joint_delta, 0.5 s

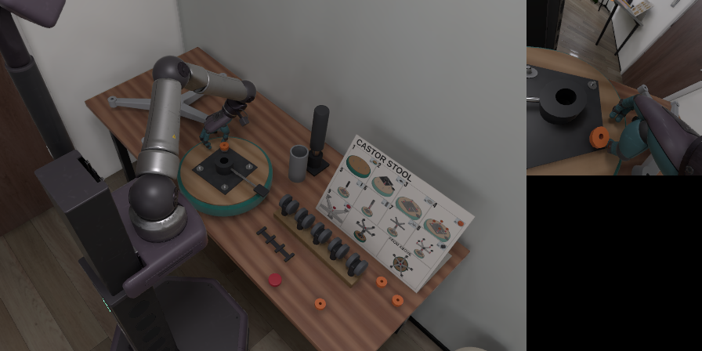R joints -45 71 -34 70 -120 -84 23, 458 291 92, 0 0 -100, -89 45 0, 38, tips 9 23 123, 24 76 125, 6 76 125, -10 40 66, -22 39 59. Torso joints 671. Base. Camera -193 -673 1307, 43 47 -77, 74 -67 1

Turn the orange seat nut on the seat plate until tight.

R515498495513493498477508t506493501i500501501m500500500r500500499l500500500 B500500500
